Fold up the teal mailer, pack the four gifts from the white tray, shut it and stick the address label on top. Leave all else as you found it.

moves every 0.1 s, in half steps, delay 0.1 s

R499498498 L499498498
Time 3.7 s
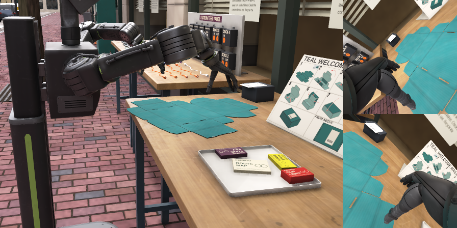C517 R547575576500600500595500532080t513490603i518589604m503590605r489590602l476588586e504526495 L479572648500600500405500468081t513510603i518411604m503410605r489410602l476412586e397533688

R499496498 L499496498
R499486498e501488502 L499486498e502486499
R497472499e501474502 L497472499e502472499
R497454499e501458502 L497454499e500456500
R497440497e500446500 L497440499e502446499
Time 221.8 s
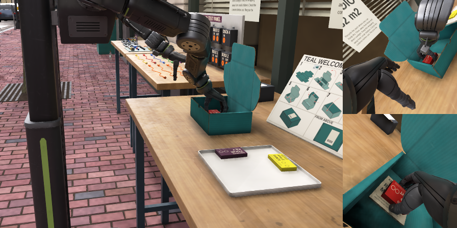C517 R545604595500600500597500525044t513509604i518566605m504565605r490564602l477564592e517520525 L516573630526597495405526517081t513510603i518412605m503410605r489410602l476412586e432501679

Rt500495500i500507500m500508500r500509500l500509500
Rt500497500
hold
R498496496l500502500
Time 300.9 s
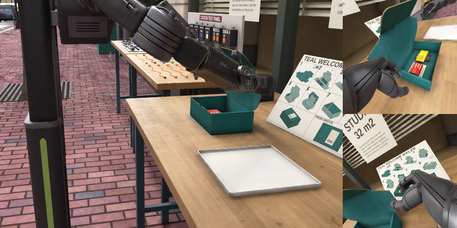C517 R572559530503530595600498497031t513518605i517561606m503562606r489562602l477564592e494516444 L533573625482592464406496535031t512482604i518438605m504439606r489438602l477436592e465485668

L518484529463464501500
R508510507507502501500 L521484528462466498500
L522486525460468494500
L525486526459468492500
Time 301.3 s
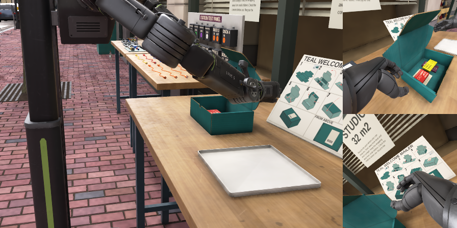C517 R576562532504521598600500496032t513517605i517561606m503562606r489562602l477564592e499520450 L536570628490583445401499517031t512482604i518438605m504439606r489438602l477436592e460490671

L525486526459468492500
L525488526459468492500
L524488524459468492500
L524488524459468492500
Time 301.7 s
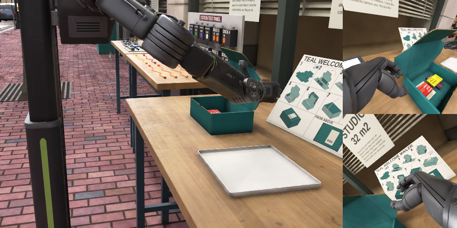C517 R576563532504521598600500495032t513517605i517561606m503562606r489562602l477564592e499520451 L541568632503569427400504499031t512482604i518438605m504439606r489438602l477436592e455499673

L526488523459468492500
L526488523459468492500
L526488523459468492500
L525488522459468492500
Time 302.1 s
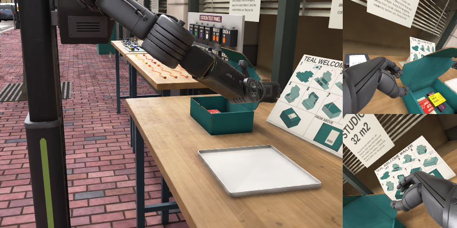C517 R576563532504521598600500495032t513517605i517561606m503562606r489562602l477564592e499520451 L546566635519551416402505482031t512482604i518438605m504439606r489438602l477436592e451507673

L524488520457468493500
L524488518460468494500
L521490517464472494500
L517492514472476495500
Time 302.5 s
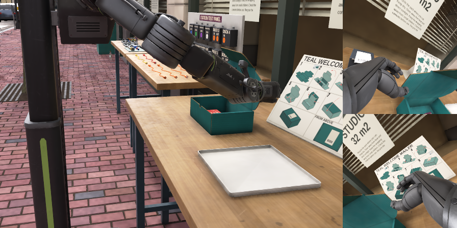C517 R576563532504521598600500495032t513517605i517561606m503562606r489562602l477564592e499520451 L551563638535531411407502464031t512482604i518438605m504439606r489438602l477437592e449515671

hold
L504496505490492498500
hold
L497498499
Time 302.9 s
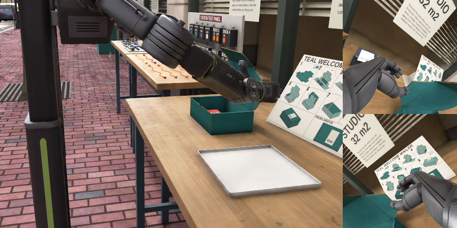C517 R576563532504521598600500495032t513517605i517561606m503562606r489562602l477564592e499520451 L553562639542522412410500457031t512482604i518438605m504439606r489438602l477437592e448519670

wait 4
R498498501
hold
hold
R498500510t500505500i500494500m500495500r500495500l500496500 L500500491t500496500i500504500m500505500r500504500l500504500
R498502521t500506500m500494500r500494500 L504502480500498500500i500505500m500506500
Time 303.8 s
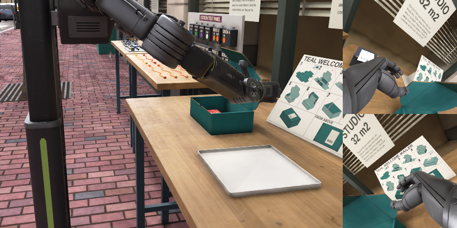C517 R576563532504521598600500495031t513517605i517561606m503562606r489562602l477564592e499520451 L553562639542521412410500457031t512482604i518438605m504439606r489438602l477437592e448520670

R499506536t500503500i500497500m500497500l500496500 L508506470500496500500t500496500i500505500r500504500l500505500
R498508549t500506499i500495499m500498499r500497500l500496500 L509508463t500499500i500501500m500501499r500504500
R499510560t500501500i500499500m500498500 L511508457500494500500t501494499i500503499m500502499
R500510562500498500500 L511510457t500501500i500501500m500501500
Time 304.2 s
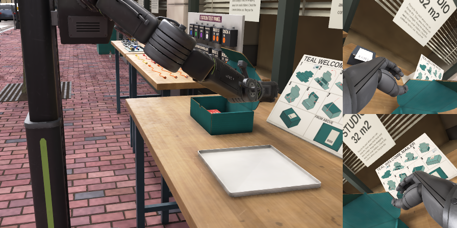C517 R576564538504521598600500496019t513524604i517555606m503557605r489556602l477559592e500523453 L554563635544521413411500455022t512478604i518443605m504444605r489443602l477442592e448522669

R500508553m500499500 L510508460500494500500t500496499i500503500m500502500
R499506542 L508508465t501491498i500506499m500503499
R499504527 L504504476t500499500i500501500m499500500
R498502514 Lt500503501i500498500
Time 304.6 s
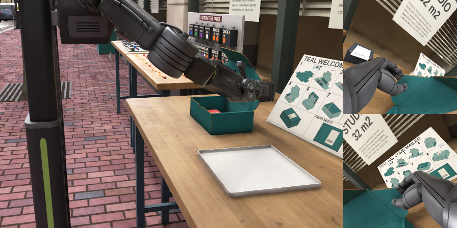C517 R577565546503521598600500497019t513523605i517555606m503555605r489556602l477557592e501527458 L556565629546521414412500453012t513472603i518448605m504447604r489445602l477442592e449526667

Lm500498501
Rt500504500i500495500m500497500r500496500l500497500 Lt500501501i500501500m500502500r500502500l500503500
Rt500506500i500493500m500495500r500494500l500495500 Lt500496500i500503500m500505500r500504500l500505500
Rt500506500i500493499m500495500r500494500l500495500 Lt500496500m500505500r500504500
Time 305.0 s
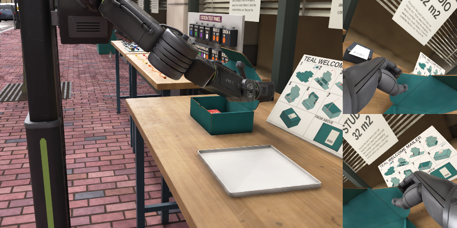C517 R577565547503521598600500497016t513525605i517553606m503554605r489554603l477556592e502528459 L557565628546521414412500453017t513476604i518446605m503446605r489446602l477444592e449527666

Rt500506500i500492499m500495500r500494500l500494500 Lt500496500i500504500m500505500r500504500l500505500
Rt500506500i500493500m500495500r500494500l500494500 Lt500497500i500504500m500505500r500504500l499505500
Rt500506500m500495500r500494500l500494500 Lt500496500m500505500r500504500l499505500
Rm500495500r500495499l500494500 Lt500496500i500504500m500505500r500505500l500505500
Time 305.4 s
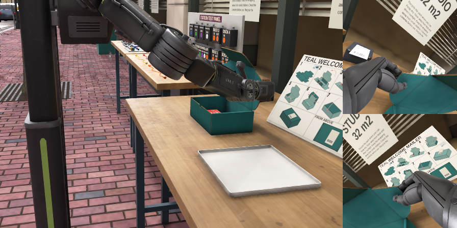C517 R577565547503521598600500496002t513531605i517545606m503547605r489547603l477549592e502528459 L557565628546521414412500453007t513471604i518451605m503453605r489451602l477450592e449527666

Rt500504499m500499500r501498499l500495500 Lt500496500i500504500m500505500r500505500l500505500
Rt501510496i500495498m500499499r501497499l501499499 Li500504500m500500499r500505500
Rt501517493i500492497m500498498l501498499 L497498499t500501500i500504500m500500499r500502500l500501500
Rt502520492i499490496m500497498r500497499 Lt500497499i500501500m500503499l501501500
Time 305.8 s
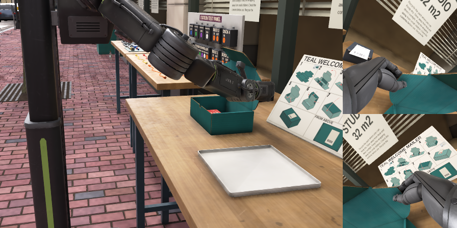C517 R577565547503521598600500497000t513532605i518543606m503545605r489545603l477545592e502528459 L557565628546521414412500453001t513469605i518455605m503455605r489455603l476455592e449527666

Rl500499500 Lt500490497i500503499m501505499r500502499
Rl501499500 Lt501484494i499505497m501506498
Rr501497499 Lt502483493i499506496r501503499l500502499
Ri500489496 Li499506497m500506497
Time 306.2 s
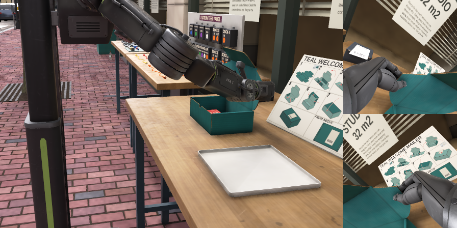C517 R577565547503521598600500497000t513533605i517544606m503545605r489544603l476545592e502528459 L556565628546521414412500453000t513468604i517456605m504456606r489456602l477455592e449527666

Rt501518493 Lm500507497e507492501
Le515482504
Le521470508
Le526464508
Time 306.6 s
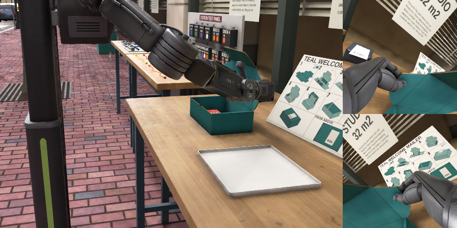C517 R577565547503521598600500497000t513533605i518543606m503544605r490544603l477545592e502528459 L556565628546521414412500453000t513467604i517456604m503457606r490456602l477456592e449526666

Le528460509
Re507492501
Re514482502
Re519474502
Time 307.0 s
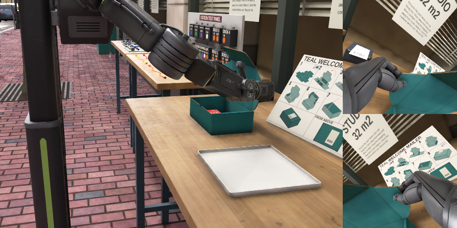C517 R577565547503521598600500497000t513533605i518543606m503544605r490544603l477545592e502528459 L557565628546521414412500453000t513467604i517456604m503457606r490456602l477456592e452521668

R496498500500504500500e514480502 L497498497500496500500
R487498501500514500500e487514495 L490498492499486498500
R479498503500524500500e455552492 L481500487499474498500e444566488
R470496502502530499500e443566491 L474498486500468500500e424588478
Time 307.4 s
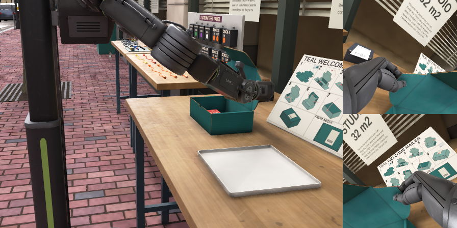C517 R577565547507521597600500493000t513533605i518543606m503544604r490544603l477545592e503525459 L556565628550521416414500449000t513467604i517456604m503457606r490456602l477456592e452521668

R466496502502530499500e459542492 L470496483500466500500
R469498503500530500500 L470498483498468501500t501485495m501507496
R471502504500530500500 L474500481498468501500
R470504511499534503500 L476502476498464501500
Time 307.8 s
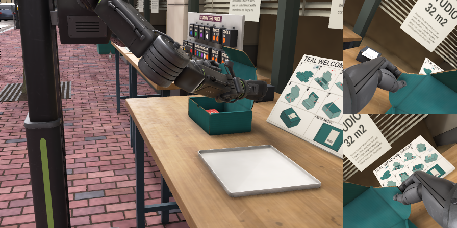C517 R573565547523520595597499477000t513533605i518543606m503544604r490544603l477545592e496532457 L553564626564520426424501435000t513467604i517456604m503457606r490456602l476456592e441532666

R465504516501538502500 L475504470499458503500
R461502520501542502500 L474502463499454503500
R460502523500542500500 L475502461499452503500
R463502526500540500500 L478504457499456503500
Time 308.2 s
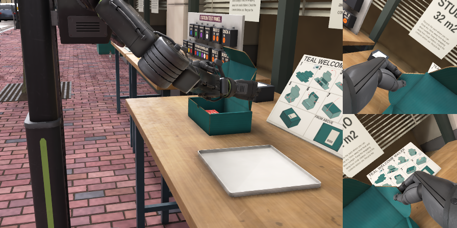C517 R569565548542521589591500458000t513533605i518544606m503544604r490543603l477544592e496533458 L549565623578520441440501420000t513467604i517456604m503457605r490456602l477456591e441532665

R468504530498538501500 L485504456498458501500
R470504531500536500500 L490504454500460500500m501508496r500502499
R471502533500536500500 L492504453500462500500
R475502536500532500500 L496504453500464500500e524558436
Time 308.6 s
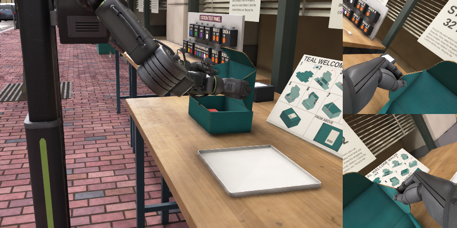C517 R565566552559521578580500440000t514533605i518544606m503544604r490543602l477544592e496539464 L547565618589521460459501409000t513467605i517456604m503457605r490457602l477457591e443538660

R476502539500530500500e480556568 L499504454498468501500e518562428
R479502540502526499500e471560571 L503504454498470501500t500484494r499500500e514564419
R479504540502524499500e462560570 L502506455498472501500e508562415
R474510529e456552553 L494512463e491554427
